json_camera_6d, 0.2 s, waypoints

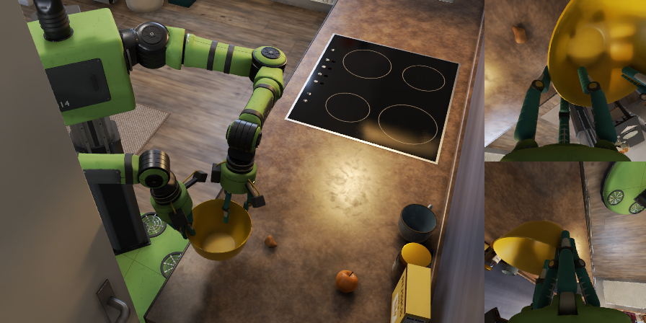R -131 168 1145, 22 67 71, -97 5 25, 7. L -24 126 1187, -12 80 59, -53 45 -72, 46. Camera 1095, 0 -67 -74
{"right": {"position": [-0.131, 0.168, 1.145], "rotation": [-0.131, 0.741, -0.658, -0.966, 0.054, 0.253], "gripper": 0.007}, "left": {"position": [-0.024, 0.126, 1.187], "rotation": [0.841, 0.399, -0.367, -0.528, 0.453, -0.718], "gripper": 0.046}}

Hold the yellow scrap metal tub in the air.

{"right": {"position": [-0.131, 0.168, 1.144], "rotation": [-0.131, 0.741, -0.658, -0.965, 0.056, 0.255], "gripper": 0.000}, "left": {"position": [-0.024, 0.125, 1.188], "rotation": [0.840, 0.399, -0.369, -0.530, 0.452, -0.718], "gripper": 0.046}}
